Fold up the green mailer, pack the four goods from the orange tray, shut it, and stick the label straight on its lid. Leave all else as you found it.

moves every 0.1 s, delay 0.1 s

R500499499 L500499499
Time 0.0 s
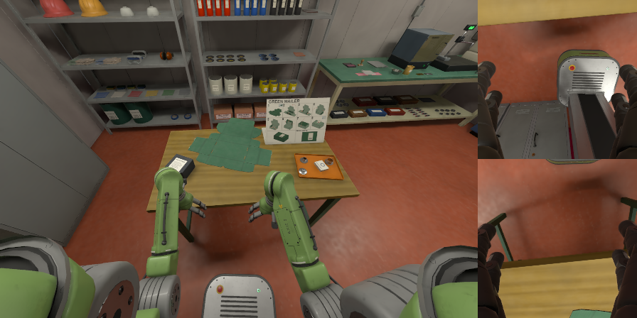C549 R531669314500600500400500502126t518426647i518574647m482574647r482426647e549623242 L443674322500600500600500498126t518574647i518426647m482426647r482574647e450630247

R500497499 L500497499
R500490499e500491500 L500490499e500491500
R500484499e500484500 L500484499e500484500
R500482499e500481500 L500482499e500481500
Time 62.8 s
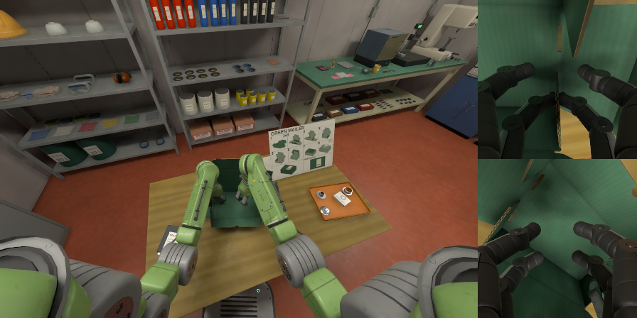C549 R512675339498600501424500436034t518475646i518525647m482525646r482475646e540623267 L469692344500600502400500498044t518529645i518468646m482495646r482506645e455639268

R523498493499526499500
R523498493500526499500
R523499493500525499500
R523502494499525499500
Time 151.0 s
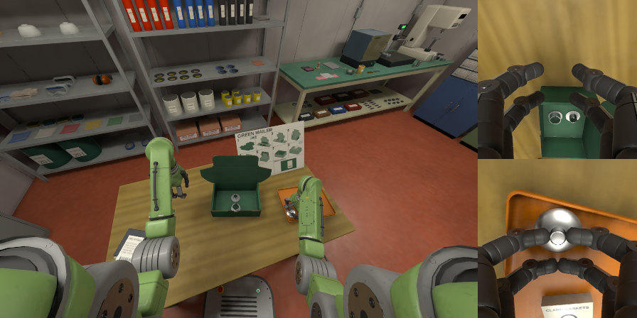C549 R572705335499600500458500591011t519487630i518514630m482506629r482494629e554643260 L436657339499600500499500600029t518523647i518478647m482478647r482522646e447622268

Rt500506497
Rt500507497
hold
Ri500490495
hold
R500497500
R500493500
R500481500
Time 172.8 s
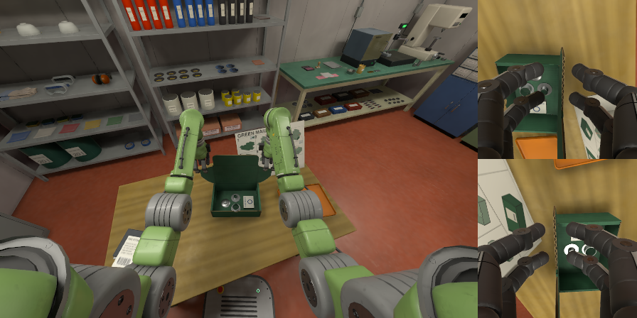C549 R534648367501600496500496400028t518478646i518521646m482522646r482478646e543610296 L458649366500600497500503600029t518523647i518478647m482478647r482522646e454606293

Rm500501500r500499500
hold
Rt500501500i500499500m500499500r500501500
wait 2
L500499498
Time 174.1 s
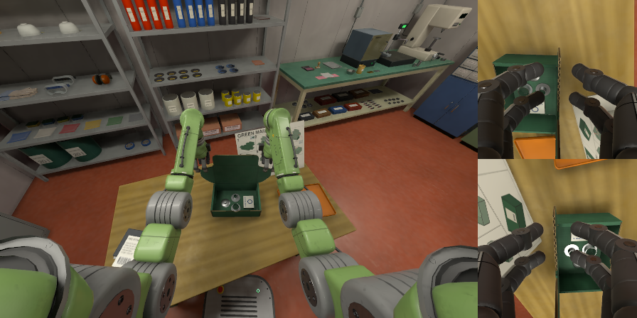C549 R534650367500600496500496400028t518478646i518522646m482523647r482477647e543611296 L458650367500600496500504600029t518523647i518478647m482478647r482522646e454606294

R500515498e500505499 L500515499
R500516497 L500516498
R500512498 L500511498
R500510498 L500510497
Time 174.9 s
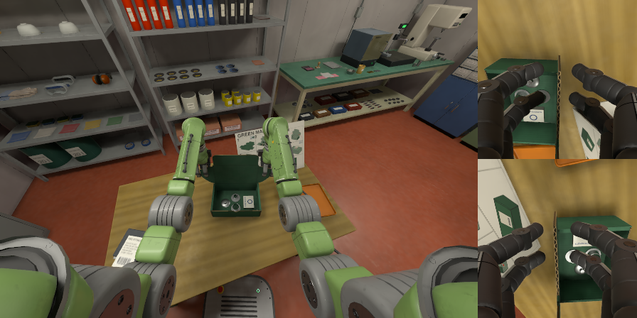C549 R534658367500600496500496400028t518478646i518522646m482523647r482477647e543615295 L458659366500600496500504600029t518523647i518478647m482478647r482522646e454611293

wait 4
R500499498
hold
hold
hold
Rt500505500i500496500m500495500r500505500 Lt500494500i500505500m500505500r500495500
hold
Ri500496500m500495500r500505500 Lt500494500i500505500m500505500
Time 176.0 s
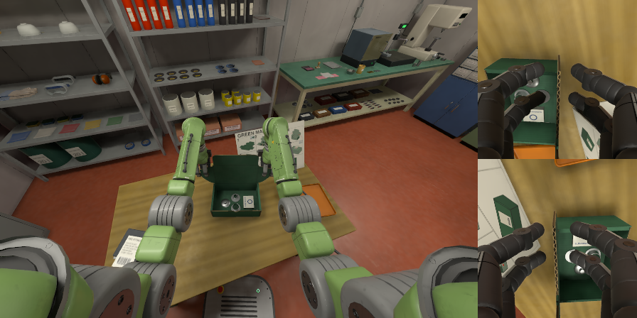C549 R534658367500600496500496400022t518481646i518520646m482519647r482480647e543615295 L458659366500600496500504600022t518518647i518481647m482481647r482519647e454611293

Rt500505500i500496500m500495500r500505500 Lt500494500i500505500m500505500r500495500
Ri500496500m500495500r500505500 Lt500494500i500505500m500505500r500495500
Rt500504500i500496500m500495500r500505500 Lt500494500i500505500m500505500r500495500
Rt500505500i500496500m500495500r500505500 Lt500494500i500505500m500505500r500495500
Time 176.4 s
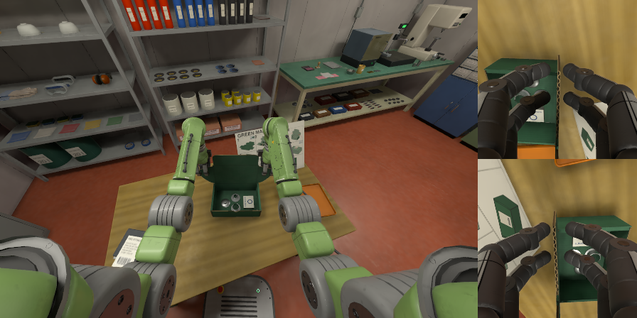C549 R534658367500600496500496400013t518486646i518515646m482514647r482486647e543615295 L458659366500600496500504600009t518511647i518486647m482486647r482514647e454611293

Ri500496500m500495500r500505500 Lt500494500i500505500m500505500r500495500
Rt500505500i500496500m500495500r500506500 Lt500494500i500505500m500505500r500495500
Rt500505500i500496500m500495500r500506500 Li500505500m500506500r500495500
Rt500505500i500496500m500494500r500506500 Lt500500499i500501500m500501500r500495500
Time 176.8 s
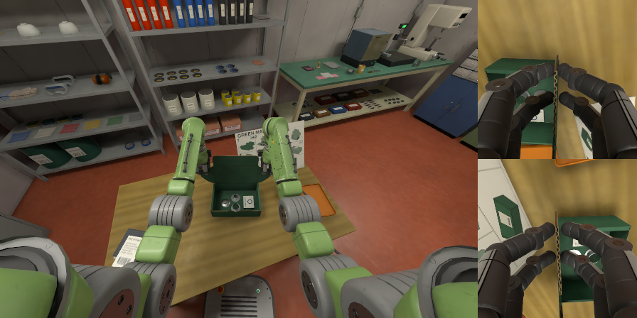C549 R534658367500600496500496400003t518492647i518511646m482509647r482492647e543615295 L458658367500600496500504600000t518506648i518490647m482490647r482508647e454611293

Rt501500500i500496500m500499499 Lt500495497i500506497m500506497r500496498
Rt500501500i500499500m500497499r500502499 Lt500488494i500515492m500514492r500487493
Rt500507497i500491496m500488495r500511495 Lt500482491i500523488m500523488r500479488
Rt500514493i500483491m500479490r500520489 Lt500481490i500524487m500524487r500478487
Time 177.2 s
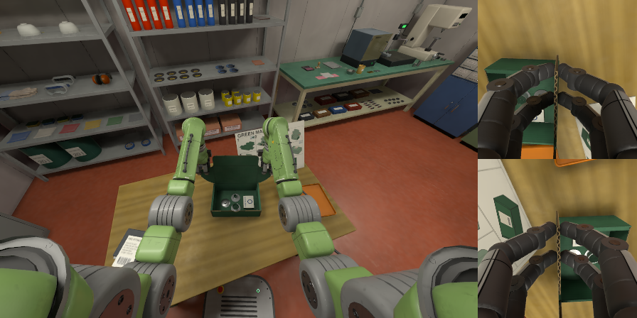C549 R534658367500600496500496400000t518494647i518509646m482508647r482494647e543615295 L458659366500600496500504600000t518505646i518491646m482492646r482506646e454611293

Rt500518490i500477487m500473485r500526485 Lr500479488
R501499498500502500500t500516491 L501498498500498500500t500483491i500524487
R500499496500505499500 L501498497500494500500
R500499493500510499500 L501498494501489500500
R499499490502515499500 L501498490503484500500
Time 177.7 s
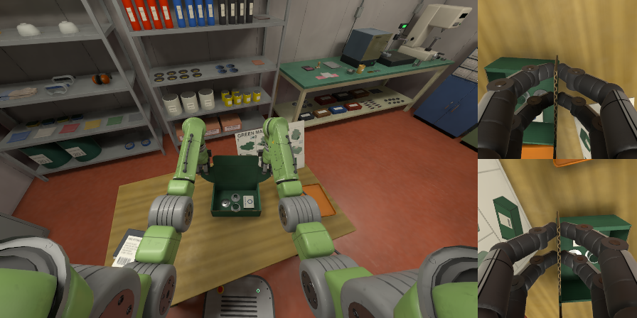C549 R534658366500600496496496400000t518495646i518508646m482507647r482494647e543616294 L458659366500600496494504600000t518505646i518492646m482492646r482506645e454611292

R499499488503519500500e500506488 L502498488504481500500e500503492
R498499487503520500500 L502498488503480500500
R498499488503519500500 L503498488503480500500
R497501489503519500500 L503500488504481500500
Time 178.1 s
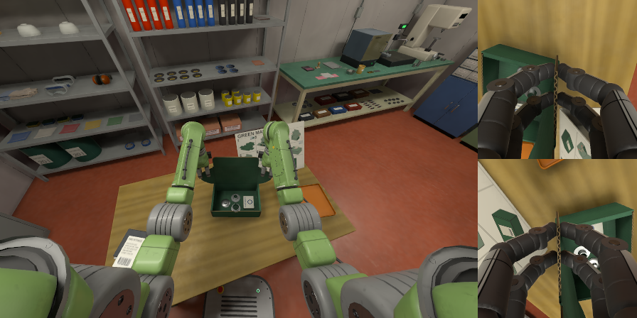C549 R534659362500600500470500405000t518495646i518508646m482508647r482495647e543620288 L458659362500600500468500595000t518505646i518492646m482492646r482506645e454613285

R497501489503519500500 L504500489504481499500
R496501489503520500500 L504500490503481499500
R496501489503520501500 L505500490503480499500
R495501489503519501500 L505500490503480499500
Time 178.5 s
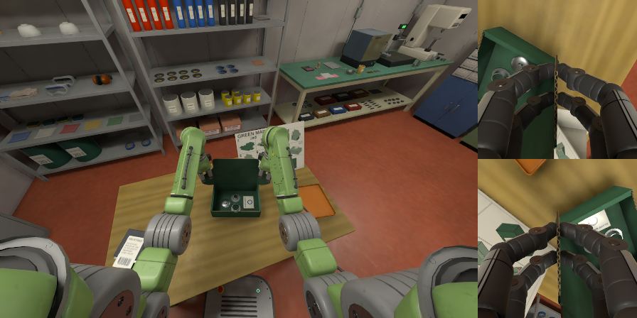C549 R532660359500600505445504417000t518495646i518508646m482507647r482494647e543625283 L460660358500600505444496582000t518505646i518492646m482492646r482506645e454615279

R495501489503519502500 L505500490503481498500
R494501490503519502500 L506500490504481498500
R494502490503519502500 L506501490504481498500
R494502491503519502500 L506501491504481498500
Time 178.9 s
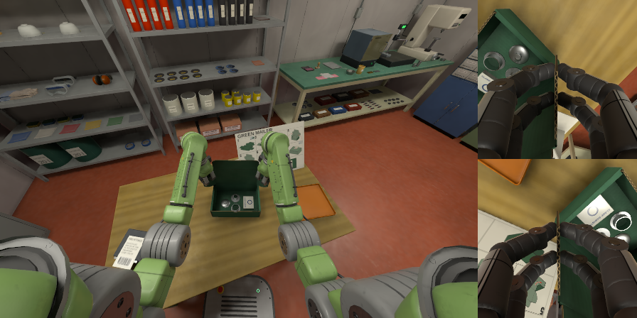C549 R530660355500600510424506435000t518495646i518508646m482507647r482494647e543629278 L462660355500599510423493563000t518505646i518492646m482493646r482506646e454616272

R493502492503519502500 L507501492503481497500
R493502492503519503500 L507501492503481497500
R493502492503519503500 L507500493504481497500
R493502493503519503500 L507500493504481497500e501506490
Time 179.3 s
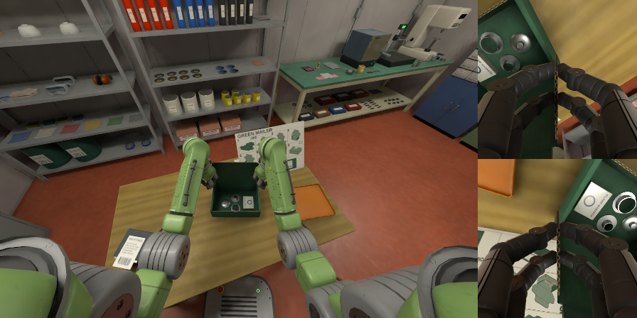C549 R528661352500599515409506459000t518495646i518508645m482507647r482494647e542634275 L464661352500599515408494539000t518505646i518492646m482493646r482506646e454617267

R493502493503519503500e499505491 L507501494504481497500e501508491
R493502494503519504500e499503490 L507501494504481496500
R493502495504519504500 L508500495504481496500
R493503495504518504500 L508501495503481496500
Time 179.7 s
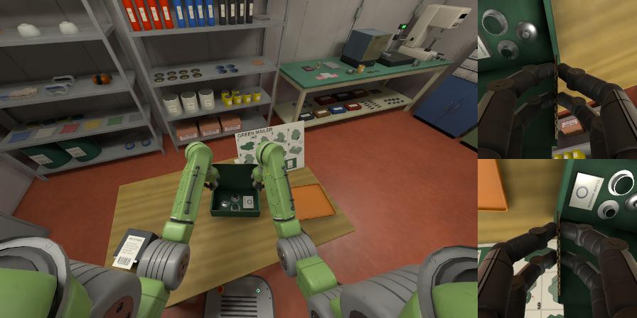C549 R525661350500598519401502486000t518495646i518508645m482507647r482494647e542635271 L467661350500598520401497512000t518505646i518492646m482493646r482506646e455619263

R494504493506516504500 L507503494506483496500
R495507490510513504500 L505506490510487496500
R497510485514509503500 L504509485515492497500
R498513483517505502500 L503512482518495498500
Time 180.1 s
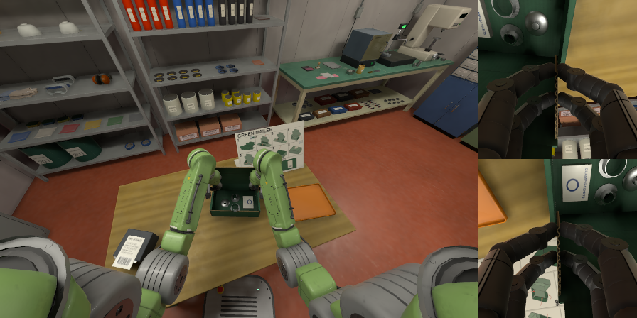C549 R523663347500595530400497507000t518495646i518508645m482507647r482494647e543642261 L470663347500596530400503490000t518505646i518492646m482493646r482506646e453623253

R499516483519502501500 L502514483520498499500
R500517484520501500500 L501515484520500500500
R501518485520500500500 L500516485520501501500
R501519486520499500500 L500518487520501502500
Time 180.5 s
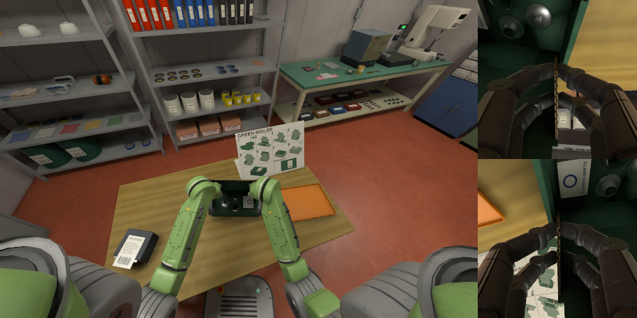C549 R522669342500584554401494510000t518495646i518508645m482507647r482494647e550648241 L470669342500584554401507489000t518505646i518492646m482493646r482506646e448629233

R501520488519498499500 L500518488520501502500
R502520490518498498500e514498473 L499518490519502502500e483511467
R502517492516498498500e520495469 L499516492516502502500
R502514494512497498500 L499512495512502502500
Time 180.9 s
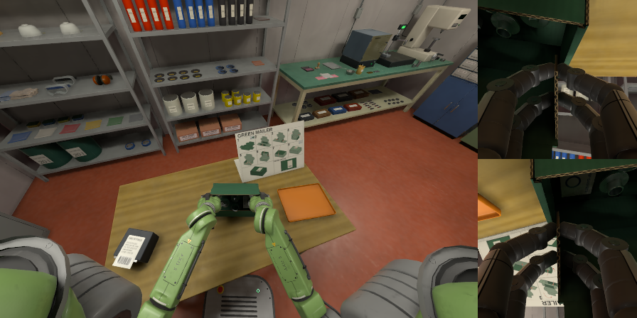C549 R523675339500568574400494506000t518495646i518508645m482507647r482495647e559647225 L470675338499567574401507493000t518505646i518492646m482493646r482506646e441632220

R501509496507498499500 L500507497507502502500
hold
hold
hold
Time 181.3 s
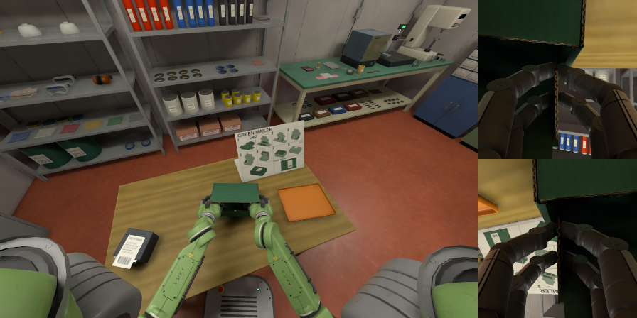C549 R523678337499560580400494504000t518495646i518508645m482507647r482494647e561646221 L469678337499561580400506495000t518505646i518492646m482493646r482506646e439632217

Rt500508496i500489495m500487494r500513494 Lt500491496i500513494m500512495r500489495
Rt500501500i500499500m500499500r500501500 Lt500499500i500501500m500501500r500499500
Rt500499500i500501500m500501500r500499500 L501499500501500500500t500501500i500499500m500499500r500501500
Rt500499500i500501500m500501500r500499500 Lt500501500i500499500m500499500r500501500
Rt500498499i500502499m500501499r500498499 Lt500502499i500498499m500498499r500501499
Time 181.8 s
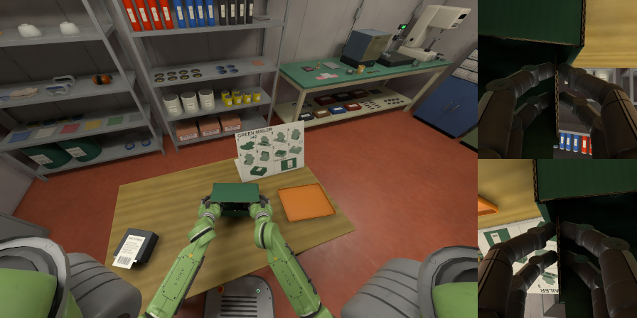C549 R523678337499560580400494504001t518492647i518509646m482510647r482492647e561646221 L470678337499560580400506495001t518507647i518490647m482491647r482509647e439632217

Rt500498499i500503499m500502499r500498499 Lt500502499i500497499m500497499r500502499
Rt500492499i500508500m500508499r500490499 L500500499t500510499i500492500m500492500r500508499
Rt500491500i500507501m500507500r500491500 Lt500510500i500494501m500493501r500509500
Rt500494500i500504501 Lt500507500r500508500
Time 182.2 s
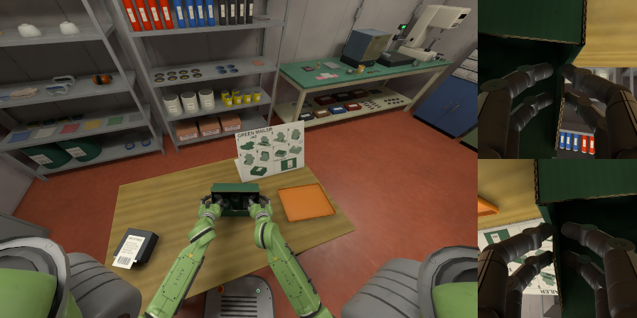C549 R523678337500561579400494504014t518485646i518515646m482515646r482485646e561646221 L470678337500560580400506495015t518516646i518484646m482486646r482516646e439632217

R500500500501500500500t500498501i500501501r500498500 Lt500501500r500504500
R501499500500499499500 L500499499499500501500r500500501
R501497499499498498500 L499497499498502502500r500497500e501502500
R502490497496498497500 L498491497496502503500
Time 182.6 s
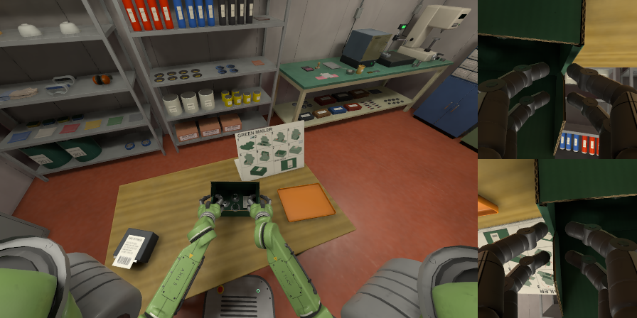C549 R523677337499561579400496502017t518483647i518516646m482517647r482483646e561646221 L469677337499561579400504496018t518517646i518483647m482484647r482519647e439632217

R502483495492498497500 L498483495492502503500r500498500e503502503
R501473493488498498500 L499473493488502502500e506504508
R501465492485498498500e484501524 L500465492485502501500
R500468494487499498500 L500469494487501501500
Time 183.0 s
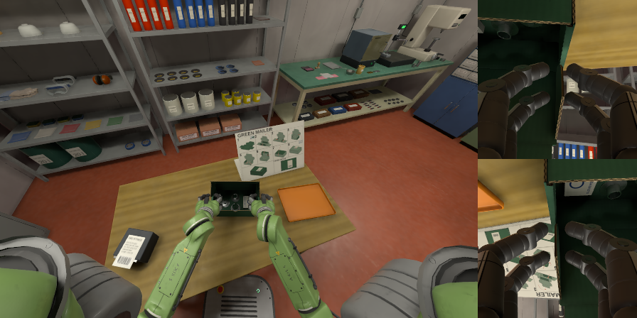C549 R524668334500572569400500500017t518483647i518516646m482517647r482483646e558646226 L469668334500572569400501498017t518517646i518483647m482484647r482517647e441634220

R499483497493499499500 L500483497492501501500
R500495499497500500500
hold
hold
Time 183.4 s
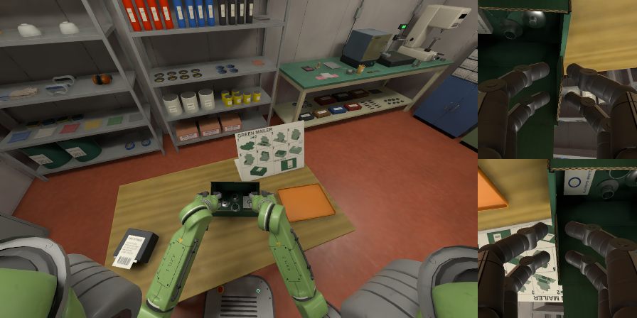C549 R524664333499577564400500499017t518483647i518516646m482517647r482483646e555647230 L469664333500577564400500499017t518517646i518483647m482484647r482517647e443633222

hold
hold
R500500500
R500500501 L500500500
hold
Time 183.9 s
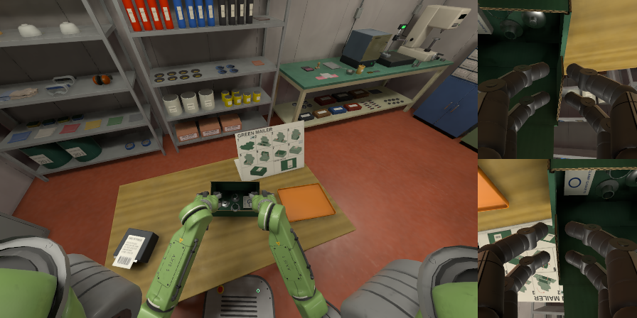C549 R524664333500577564400500499017t518483647i518516646m482517647r482483646e555647230 L469664333500577564400500499017t518517646i518483647m482484647r482517647e443633223

R500500500 L500500500
hold
hold
R500489499497500500500t500497500i500503500m500503500r500497500 L500489499497500500500t500503500i500497500m500497500r500503500
R501480498493499500500t500492500i500509500m500508500r500492500 L499479497494501501500t500508500i500492500m500491500r500508500
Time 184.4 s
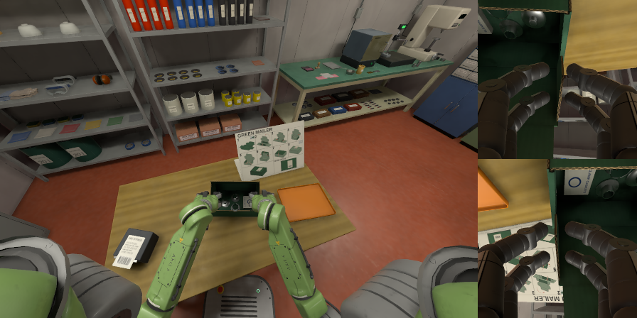C549 R524664334500577564400500499017t518483647i518516646m482517647r482483646e554647232 L469664333500577564400500499018t518517646i518483647m482484647r482517647e443632223

R510485497493493499500t500487500i500514500m500514500r500486500 L498476491495505505500i500492500r500508500
R521497496495486497500t500484500i500517500m500517500r500483500 L496481483499510510500e496499494
R527503496496483496500t500482500i500518500m500518500r500481500e499501495 L496482478501513512500t500502500e492504488
R527503496497482497500t500482500i500519500m500519500r500481500e495497493 L497482478502514513500e491504487
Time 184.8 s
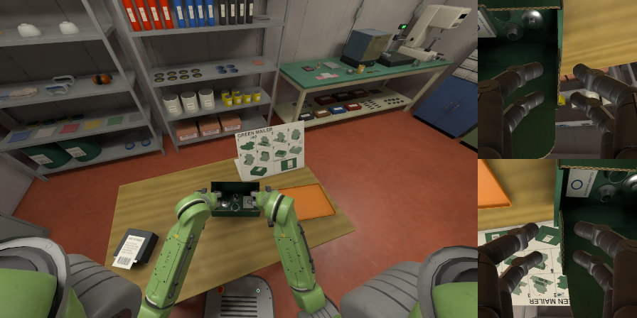C549 R529659332494582556401502486048t518468647i518531647m482532647r482469646e552646233 L468654328498580560401491509033t518524646i518476647m482475647r482525647e443631222

R522504498497482497500t500486500i500515500m500515500r500485500e495495497 L497482479502514513500e490502489
R517505501497482496500e495497504 L498484481502514513500e490502491
R512506504497483496500e496500511 L500486484501514512500e490504495
R509506506497483496500e498500515 L503487488501514512500e491504500
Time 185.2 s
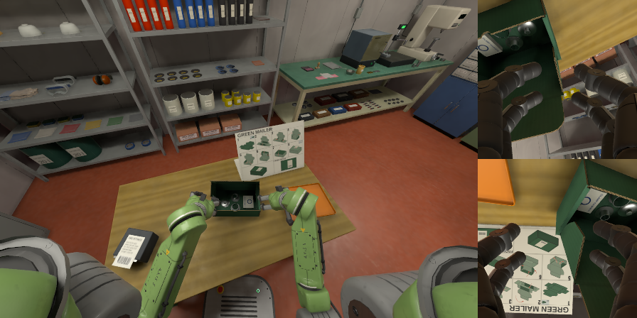C549 R537661332484585550408505461080t518451647i518548647m482548647r482452647e550645235 L467647321496577563408473528034t518525646i518475647m482475647r482525647e438632219

R506506506497483496500e499500517 L506488491502513513500e491503504
R505507506497482497500e500499518 L509488493502513513500e491501506
R504507507497482497500e501498520 L511489495502514513500e493500509
R503507507497482496500e502497520 L512491497502514512500e495501510
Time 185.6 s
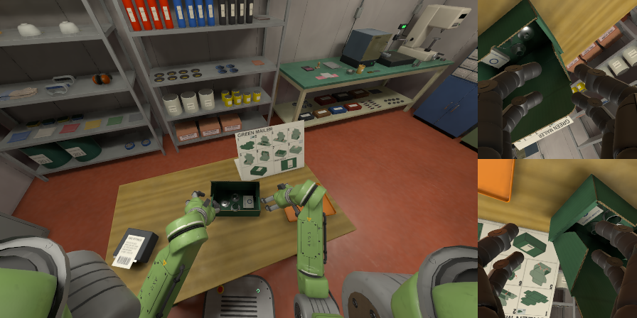C549 R539664334476588541421507439082t518451647i518549647m482549647r482451647e550645242 L469642317495575566422456544034t518525646i518475647m482475647r482525647e434633220

R501507507497483496500e502498522 L514492498502514512500e498502512
R500507508497483497500 L515492499502514512500
R500507508497483497500 L516492501502514512500
R500507509497482496500 L517493501501513513500
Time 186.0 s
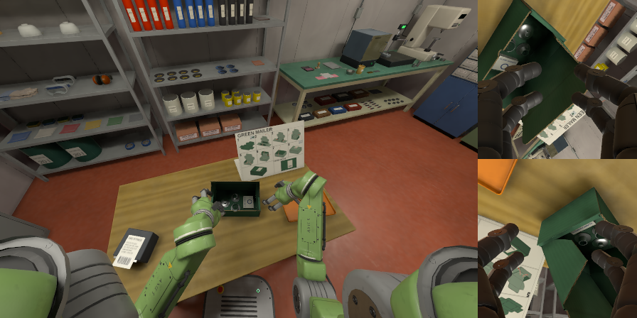C549 R540668338471591530439507421082t518451647i518549647m482549647r482451647e551644251 L475639316496572569441442557034t518525646i518475647m482475647r482525647e434634225

R499507508497482496500 L517493501502513513500
R499507508497483496500 L517493501502514512500
R499507508497483497500 L516492502502514512500
R498507508497482497500 L516492503502514512500
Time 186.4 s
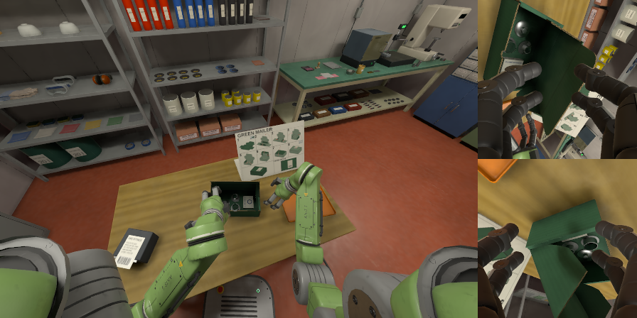C549 R539671341470594518462506408082t518451647i518549647m482549647r482451647e551641260 L482636317497570572465432564034t518525646i518475647m482475647r482525647e436635231

R497508508497482497500 L517492505502514512500
R496509508497483496500 L519491509502514512500
R495509508497483496500 L521490520502512510500
R493510508497484497500 L520490529501509508500
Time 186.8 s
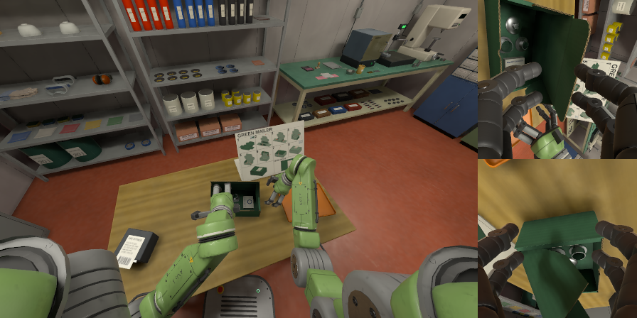C549 R538675344472596506487502401082t518451647i518549647m482549647r482451647e551638268 L490633321499567574491426567034t518525646i518475647m482475647r482525647e443636237

R487512505498489498500 L516491531501505505500
R484512502499494499500 L511493526
R488507499 L505496514
hold
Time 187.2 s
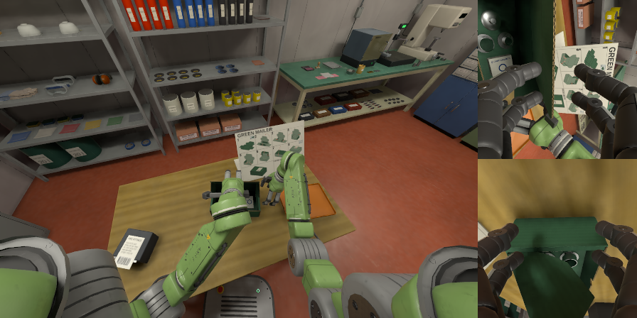C549 R533680346474596499501499400082t518451647i518549647m482549647r482451647e549637271 L496630333499567574500426567034t518525646i518475647m482475647r482525647e452636245

L499499498
hold
hold
hold
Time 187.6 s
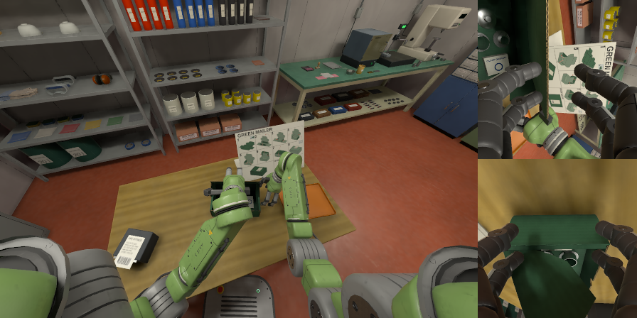C549 R533680346474596499501500400082t518451647i518549647m482549647r482451647e549637272 L496629333500567575499425567034t518525646i518475647m482475647r482525647e453636245

R498503499 L499505502
R496507498501501499500 L498511504500501500500
R495510498 L498516507
R496511498 L499519508500501500500
